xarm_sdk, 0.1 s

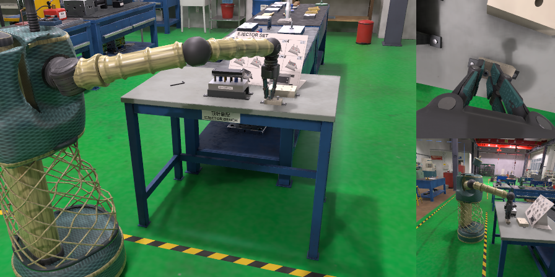R 897 -589 48, 0 0 -100, 46 -89 0, 16. Base. Camera -621 -1765 706, 62 66 -42, 72 -69 -3
arm.set_servo_cartesian([897.3, -589.3, 48.5, -179.8, 0.0, 27.1])
arm.set_gripper_position(125)
base.move(0.0, 0.0, 0.0)

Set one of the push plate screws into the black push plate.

arm.set_servo_cartesian([896.8, -589.8, 48.5, -179.8, 0.0, 27.1])
arm.set_gripper_position(0)
base.move(0.1, 0.0, 0.0)
